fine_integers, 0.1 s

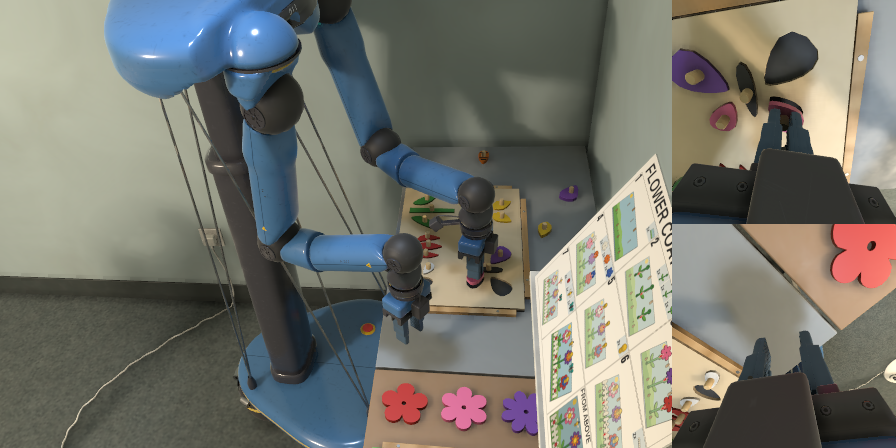R 309 -300 72, 0 0 -100, -54 -84 0, 35. L 430 -91 46, 0 0 -100, -27 -96 0, 10. Base. Camera 496 -1203 1185, -24 72 -65, 97 21 -13
30938,-30036,7206,30122,-8845,-8,3450,42983,-9054,4619,31128,-4232,-38,1040,0,0,0

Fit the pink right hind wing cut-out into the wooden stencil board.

30934,-30034,7207,30123,-8844,-7,3450,42994,-9061,4291,31130,-4230,-33,36,-6,-3,-6
